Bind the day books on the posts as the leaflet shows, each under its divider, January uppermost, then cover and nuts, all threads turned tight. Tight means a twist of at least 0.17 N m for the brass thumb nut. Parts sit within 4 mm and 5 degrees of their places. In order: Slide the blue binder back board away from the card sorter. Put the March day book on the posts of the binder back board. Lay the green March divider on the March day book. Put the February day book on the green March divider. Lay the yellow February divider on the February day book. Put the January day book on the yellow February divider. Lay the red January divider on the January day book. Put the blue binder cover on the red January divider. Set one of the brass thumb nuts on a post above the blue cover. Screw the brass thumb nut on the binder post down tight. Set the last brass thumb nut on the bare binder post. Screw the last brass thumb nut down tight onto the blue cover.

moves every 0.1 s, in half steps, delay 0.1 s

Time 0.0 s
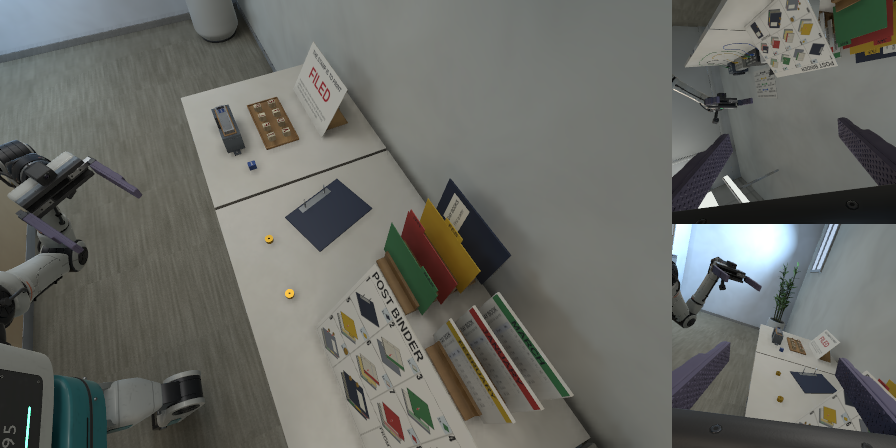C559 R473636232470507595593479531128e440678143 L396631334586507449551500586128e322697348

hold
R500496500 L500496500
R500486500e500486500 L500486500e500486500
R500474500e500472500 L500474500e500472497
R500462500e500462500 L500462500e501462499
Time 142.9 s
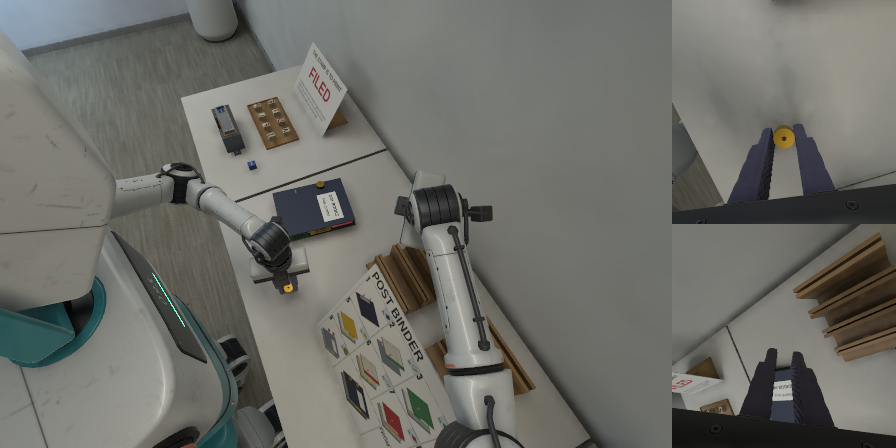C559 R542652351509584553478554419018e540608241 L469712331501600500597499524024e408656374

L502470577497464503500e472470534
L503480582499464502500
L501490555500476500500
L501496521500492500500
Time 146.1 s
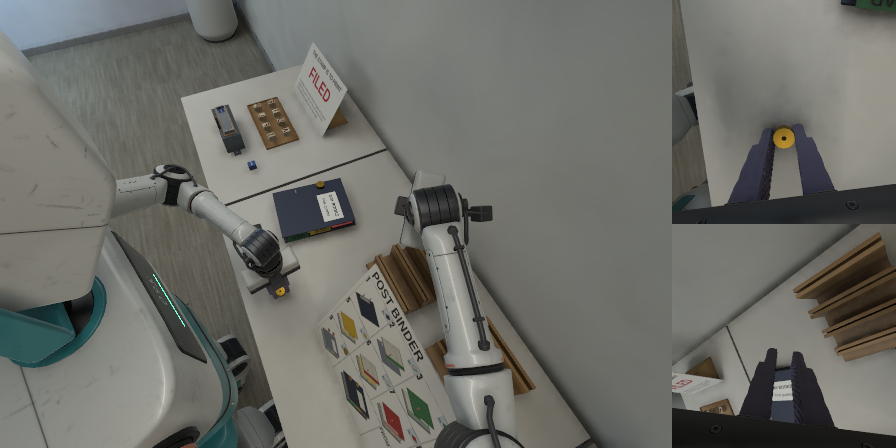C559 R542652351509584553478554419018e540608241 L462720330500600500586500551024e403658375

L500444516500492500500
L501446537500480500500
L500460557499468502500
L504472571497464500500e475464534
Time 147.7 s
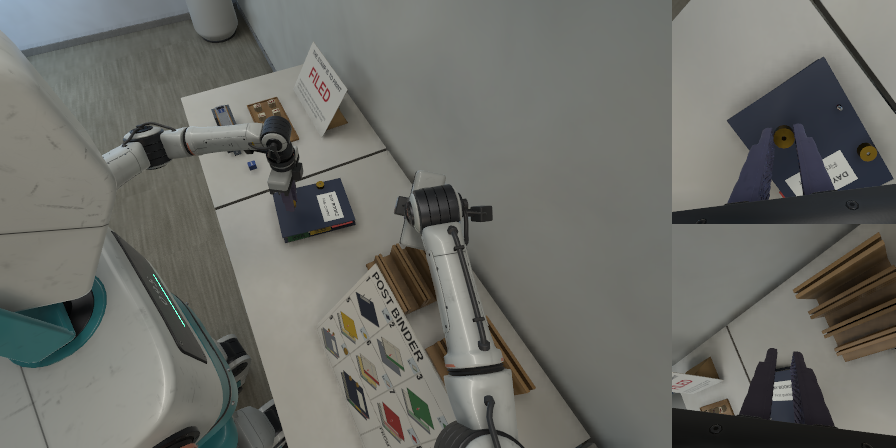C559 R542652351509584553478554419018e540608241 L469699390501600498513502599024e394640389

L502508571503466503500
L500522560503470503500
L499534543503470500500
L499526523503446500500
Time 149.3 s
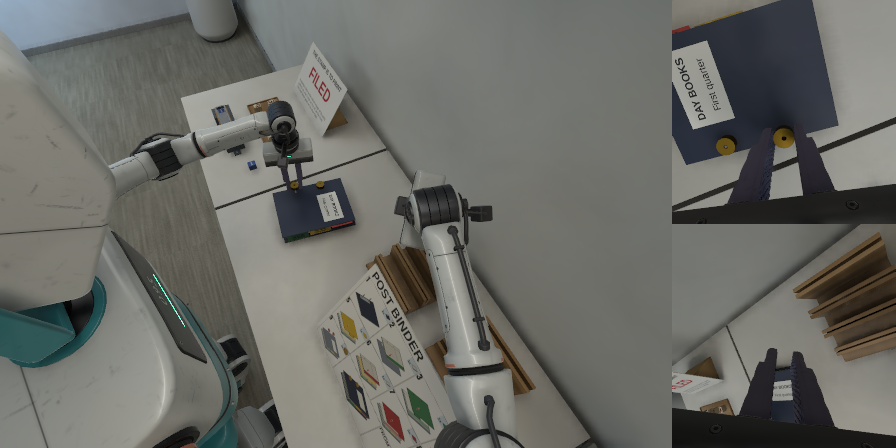C559 R542652351509584553478554419018e540608241 L469705408500600500401500485024e398646385

hold
hold
L500508500
L500516500
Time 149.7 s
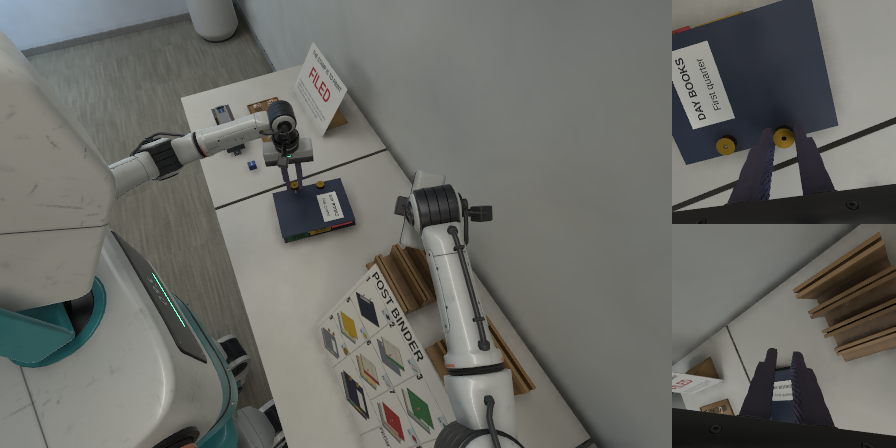C559 R542652351509584553478554419018e540608241 L469704408500600500401500485024e398646385

L500518500
L500514500501500498500
L500512500
L500510500
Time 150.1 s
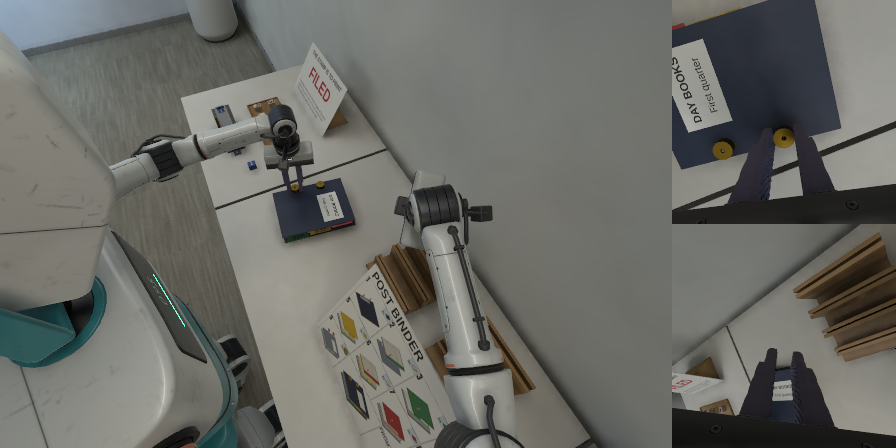C559 R542652351509584553478554419018e540608241 L469708408500600500401500485024e398647384

L500512500
L500514500
L500510500
hold
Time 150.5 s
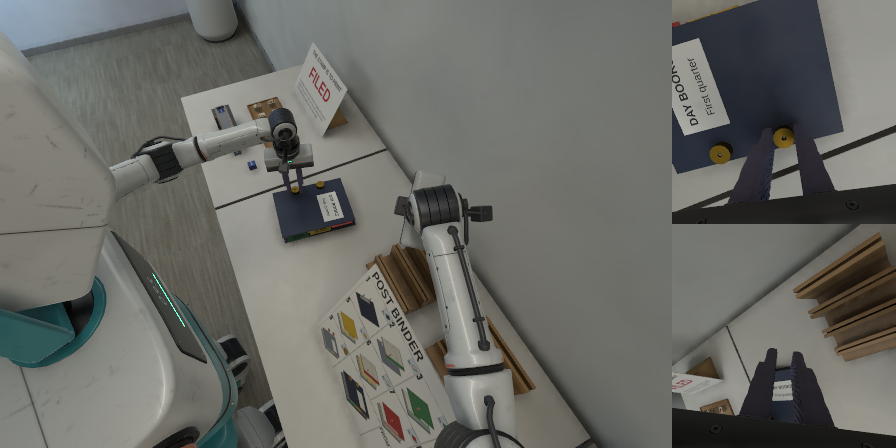C559 R542652351509584553478554419018e540608241 L469710408500600500401500485024e398648384

hold
L500508500500544500500
L500508500500588500500
L500508500500604500500
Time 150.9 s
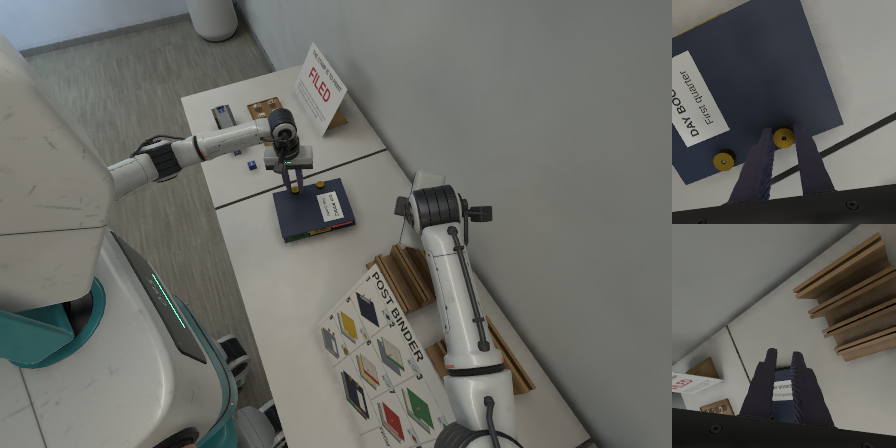C559 R542652351509584553478554419018e540608241 L469710408500600500400500507024e398647384

L500508500500606500500e498492506
L500508500500606500500
L500508500500606500500
L500508500500606500500
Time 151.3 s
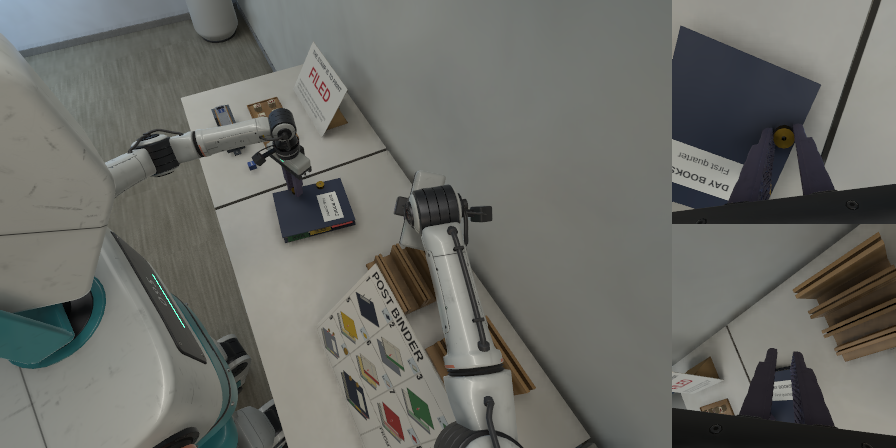C559 R542652351509584553478554419018e540608241 L469710408501600500435500576024e397644386

L500508500500606500500
L500508500500606500500
L500508500500606500500
L500508500500606500500
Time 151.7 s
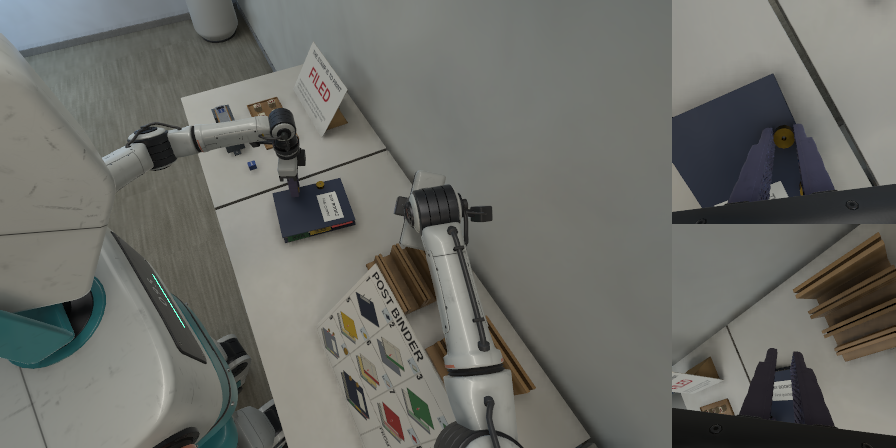C559 R542652351509584553478554419018e540608241 L469710408501600500508500600024e396641388

L500508500500606500500
L500508500500606500500
L500508500502608501500
L500508500502608501500
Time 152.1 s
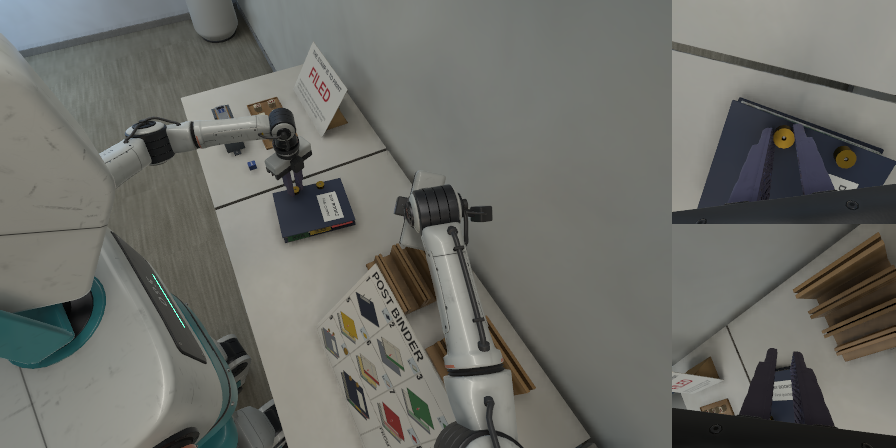C559 R542652351509584553478554419018e540608241 L469710408501600500577500564024e396638389

L500508500500606500500
L500508500500606500500
L500508500500606500500
L500508500500606500500e500500500
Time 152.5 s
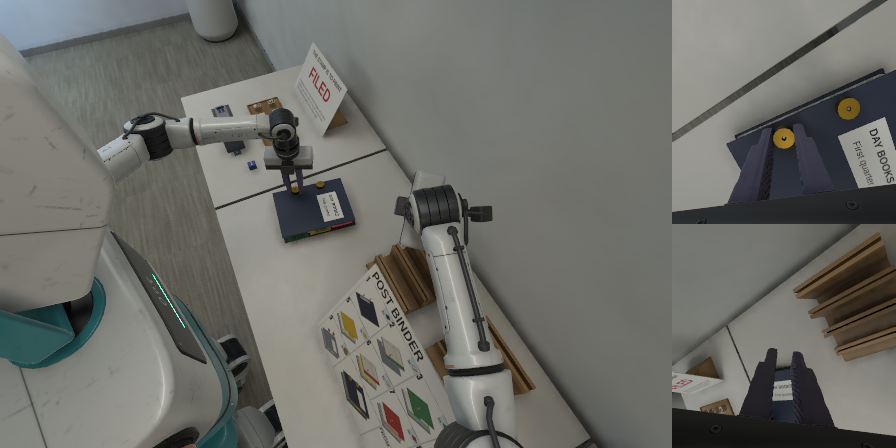C559 R542652351509584553478554419018e540608241 L469710408501600500599499490024e396635391

L500508500500606500500
L500508500500606500500
L500508500500600500510
L500508500502564501500
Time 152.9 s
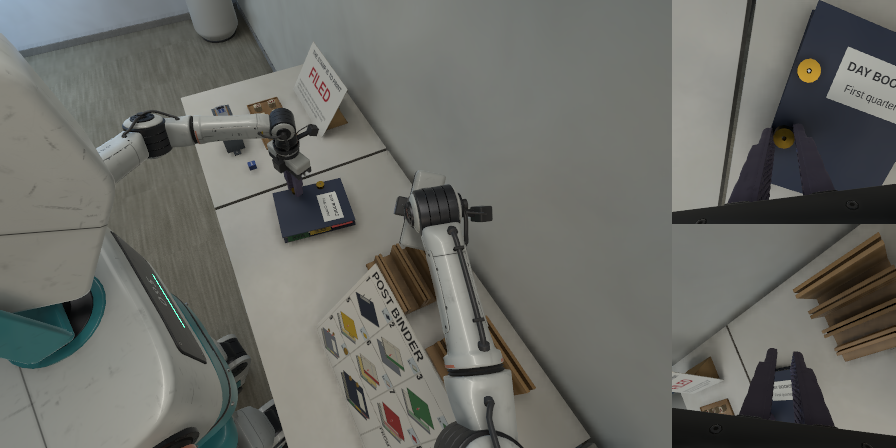C559 R542652351509584553478554419018e540608241 L469710408501600500563499422024e396634391

L499508502502526501500
hold
hold
hold
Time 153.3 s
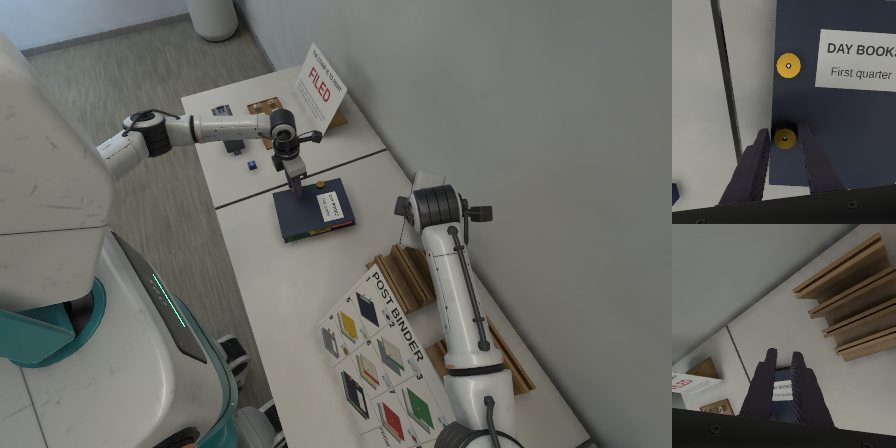C559 R542652351509584553478554419018e540608241 L469711409500600500546500411034e396633391

L501500498
hold
hold
hold
L500498500500456500500
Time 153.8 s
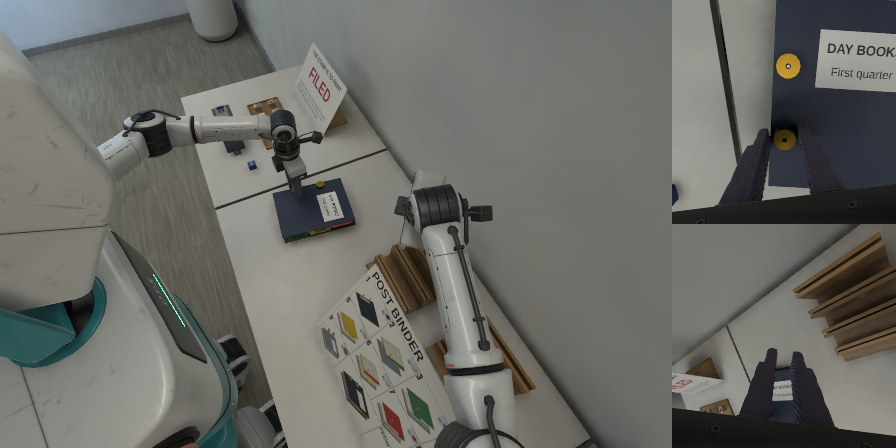C559 R542652351509584553478554419018e540608241 L469711408500600500546500411034e396634391

L500498500498410499500
L500500500498396499500
L500500500500396500500
L498500499500396500500
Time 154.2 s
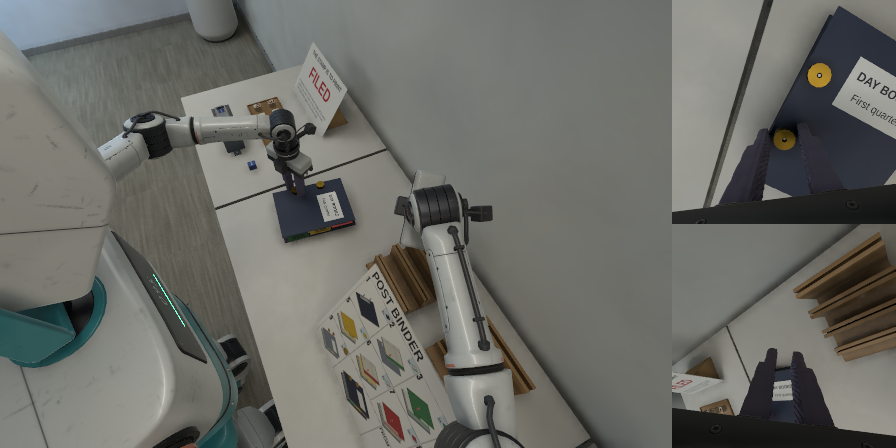C559 R542652351509584553478554419018e540608241 L469711409501600500585499447034e396635391

L500498500500396500500
L500500500500396500500
L501500498500396500500
L500500500500396500500
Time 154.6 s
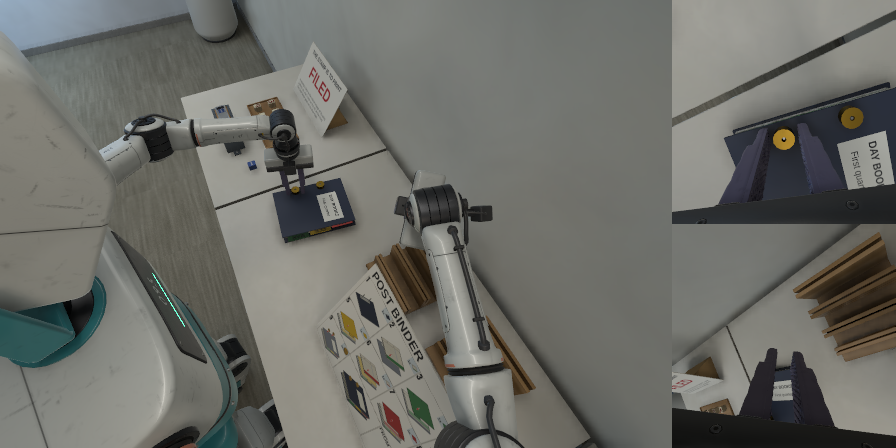C559 R542652351509584553478554419018e540608241 L469711408501600500597499522034e396637390

L500498500498396499500
L499500502498396499500
L500500500500398500500e502518491
L500500500500398500500
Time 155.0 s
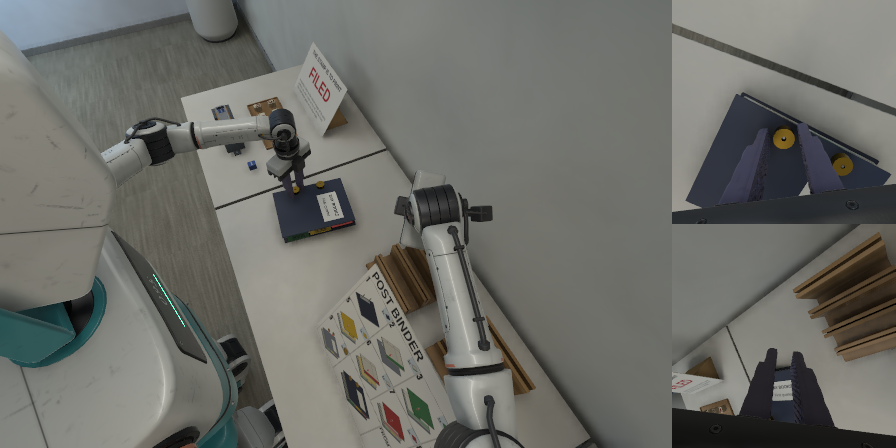C559 R542652351509584553478554419018e540608241 L469711408501600500553500585034e396639389

L500500500500396500500
L500498500500396500500
L498500499500396500500
L500500500500396500500
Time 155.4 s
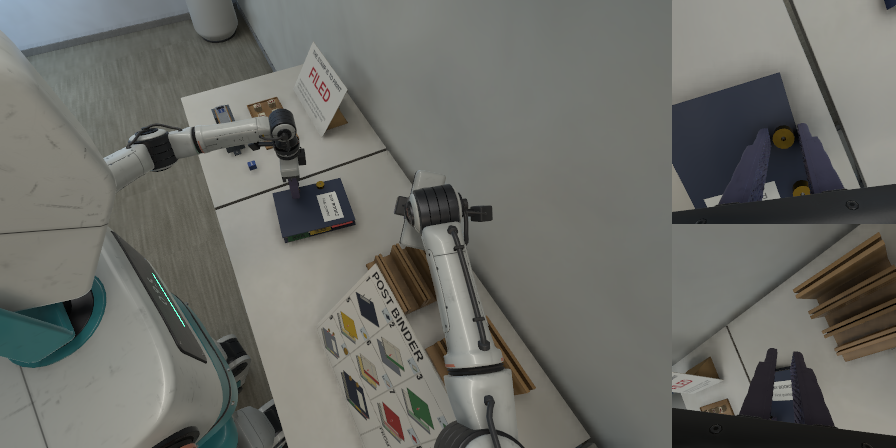C559 R542652351509584553478554419018e540608241 L469710408501600500478500597034e396642387

L502498501500398500500
L500500500499398502500
L500500500500396500500
L500498500500396500500
